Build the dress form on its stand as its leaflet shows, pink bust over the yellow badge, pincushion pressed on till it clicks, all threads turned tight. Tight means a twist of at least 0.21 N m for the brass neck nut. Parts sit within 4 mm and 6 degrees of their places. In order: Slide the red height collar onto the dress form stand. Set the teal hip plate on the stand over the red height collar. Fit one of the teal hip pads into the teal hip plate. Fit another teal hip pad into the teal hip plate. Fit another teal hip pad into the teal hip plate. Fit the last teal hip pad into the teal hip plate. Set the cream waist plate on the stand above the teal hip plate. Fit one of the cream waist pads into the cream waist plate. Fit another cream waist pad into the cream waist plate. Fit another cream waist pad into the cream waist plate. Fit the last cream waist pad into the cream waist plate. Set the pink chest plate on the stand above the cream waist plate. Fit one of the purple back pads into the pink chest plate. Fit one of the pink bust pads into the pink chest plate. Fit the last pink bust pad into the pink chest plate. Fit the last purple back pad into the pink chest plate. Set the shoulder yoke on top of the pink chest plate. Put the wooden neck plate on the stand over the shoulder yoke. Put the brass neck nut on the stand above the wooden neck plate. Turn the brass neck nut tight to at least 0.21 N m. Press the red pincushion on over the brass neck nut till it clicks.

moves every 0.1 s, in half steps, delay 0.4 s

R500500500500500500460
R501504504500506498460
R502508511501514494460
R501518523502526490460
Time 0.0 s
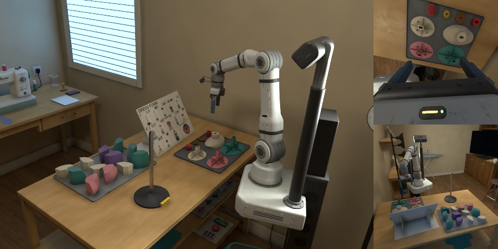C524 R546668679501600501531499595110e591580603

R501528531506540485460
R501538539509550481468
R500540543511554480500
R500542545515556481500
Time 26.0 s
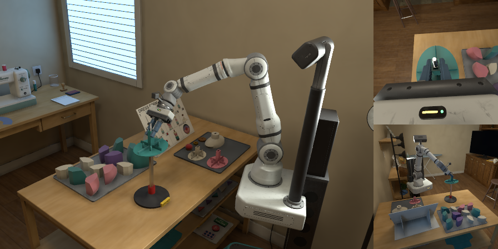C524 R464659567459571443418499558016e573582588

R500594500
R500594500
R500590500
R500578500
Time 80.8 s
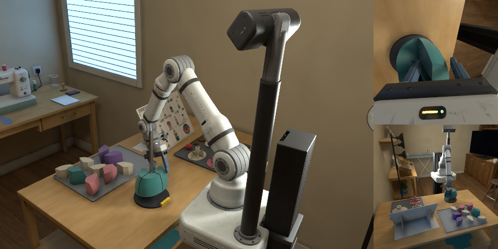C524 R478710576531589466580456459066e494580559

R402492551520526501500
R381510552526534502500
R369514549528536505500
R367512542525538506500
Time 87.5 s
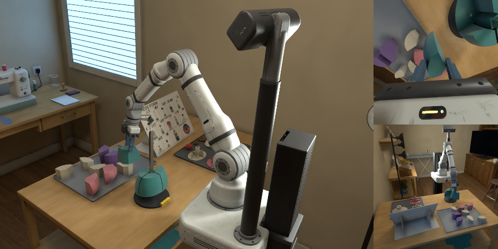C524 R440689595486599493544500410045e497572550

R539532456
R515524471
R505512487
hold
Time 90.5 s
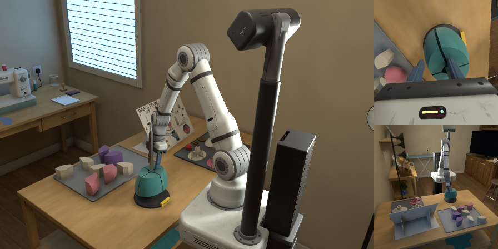C524 R468701581488599490557499418054e508565548

R581540593517492465500
R586542603521490464500
R585540609525488463500
R584536613527486465500
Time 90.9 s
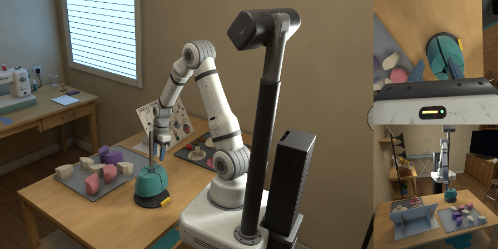C524 R474695587495600493559497419054e512563547

R579532616528486468500
R574528619528486470500
R566526619529484472500
R560524617530482476500
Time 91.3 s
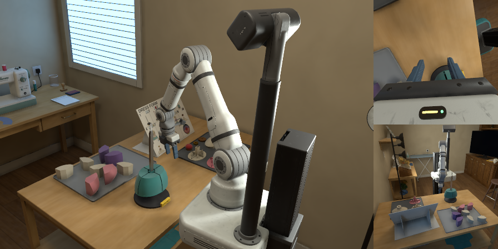C524 R491703607519598507563493422054e510570558

R553524615532480479500
R549524614531478483500
R540530608528478486500
R534534597525480490500
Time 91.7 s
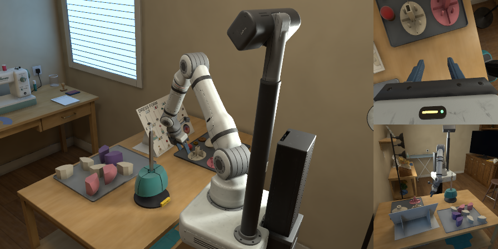C524 R506708631537589527569493428054e509580569

R526534570516486494500
R520528544509492496500
R509516521
hold
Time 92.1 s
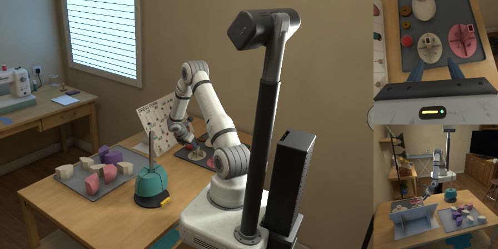C524 R516713653542576549578498437054e511590580

R500500500
hold
hold
R506514510500500500485
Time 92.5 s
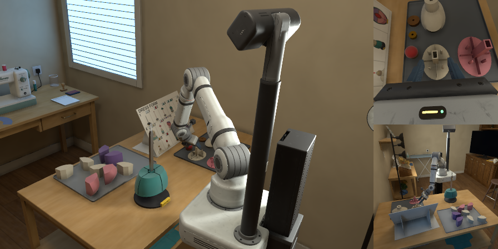C524 R520719664541571558582500442054e513598586

R514526520
R520536527
R522536530
R518534527
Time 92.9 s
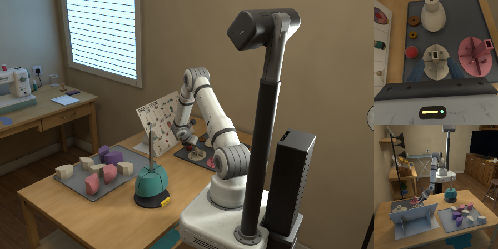C524 R520719664541571558582500442054e513598586

R515528522
R509514513
R503504503
hold
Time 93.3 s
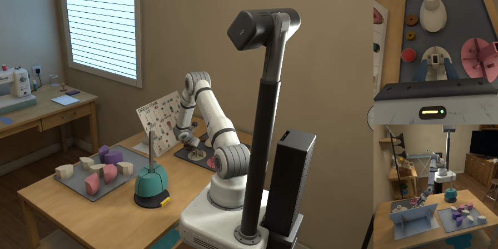C524 R524726669541571558582500442039e515606591

hold
hold
R500500500500500500495
hold
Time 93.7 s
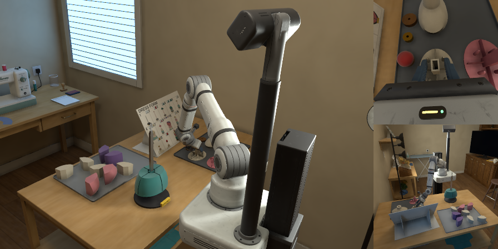C524 R526729672541570558582500442039e516608592

hold
R500500500500500500495
hold
R500498500500500500495
hold
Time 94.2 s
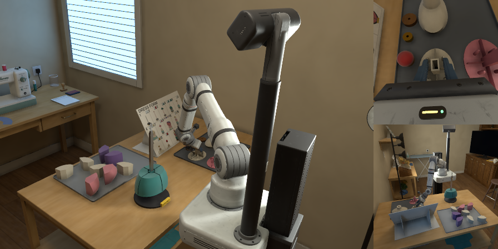C524 R526729672541570558582500442034e516608592

R500500500500500500495
hold
R500500500500500500495
hold
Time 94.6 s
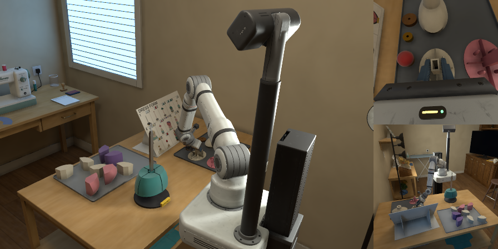C524 R526729672541570558582500442024e516608592

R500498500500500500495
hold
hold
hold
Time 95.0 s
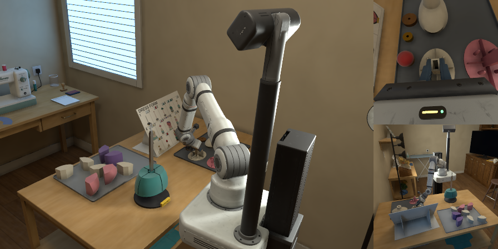C524 R526729672541571558582500442016e516608592

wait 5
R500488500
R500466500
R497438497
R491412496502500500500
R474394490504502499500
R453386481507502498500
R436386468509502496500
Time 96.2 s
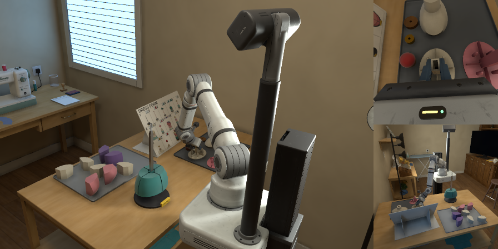C524 R525725672541570558582500442016e516606592

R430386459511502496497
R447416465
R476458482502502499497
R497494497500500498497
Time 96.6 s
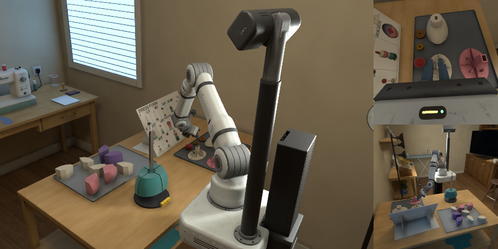C524 R519704669542568560581501442011e515592583

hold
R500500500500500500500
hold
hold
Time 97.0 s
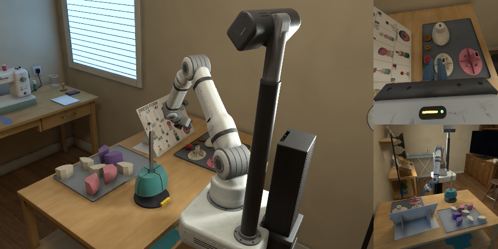C524 R510690663544565563581503441007e511581572

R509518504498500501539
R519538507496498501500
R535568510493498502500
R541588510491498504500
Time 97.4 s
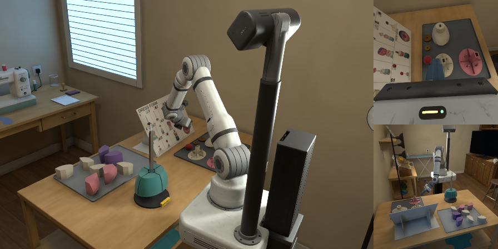C524 R510690663544565563581503441000e511582572

R539600507491498504500
R530598505493498502500
R516578500496498501500
R507552498
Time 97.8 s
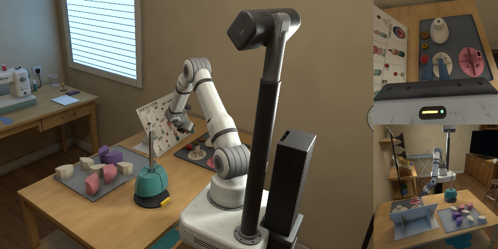C524 R516702665542568560581501442021e513588579

R502524499
hold
R500500500
hold
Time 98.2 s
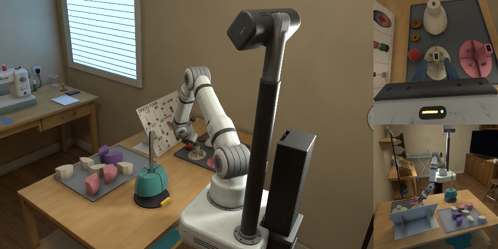C524 R520717666540571558582500443039e514596585

hold
R506512510
R514524520
R520536527
R522536530
R520534527
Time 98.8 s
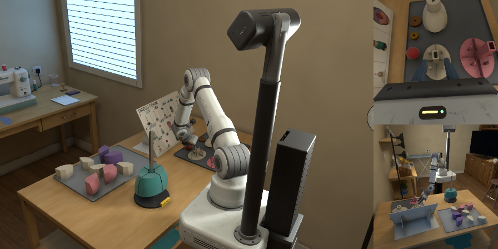C524 R520720666540571558582500443039e513599587

R515526522
R507516512
hold
hold
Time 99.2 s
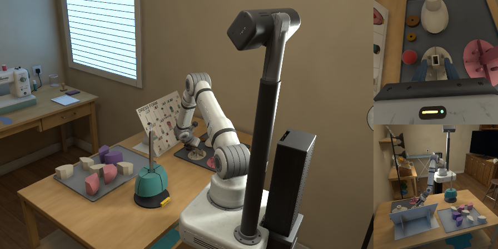C524 R524726671541571558582500443039e515605591

hold
R500498500500500500495
hold
hold
hold
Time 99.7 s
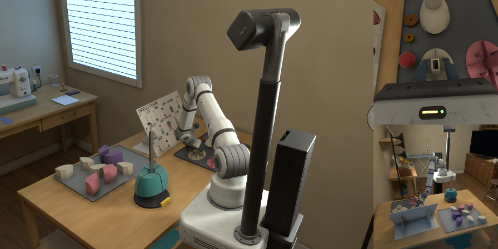C524 R525729673540571558582500443039e516609593

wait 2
R500500500500500500495
hold
R500500500500500500495
hold
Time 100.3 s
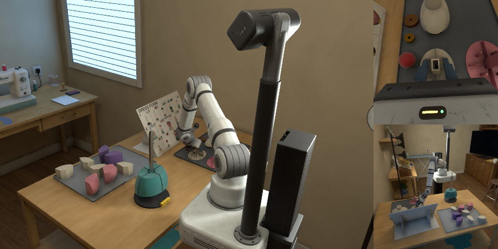C524 R525729673540571558582500443034e516609593

R502500500500500500495
hold
R500500500500500500495
hold
